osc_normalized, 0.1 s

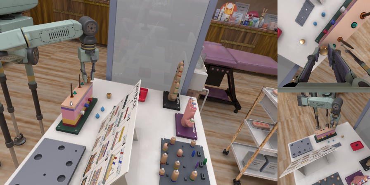R 621 -55 162, 0 0 -100, -71 -70 0, 25. Camera 986 -801 622, -12 84 -53, 96 23 14

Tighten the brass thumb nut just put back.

[-0.003, 0.001, 0.000, 0.001, 0.001, -0.193, 0.63]
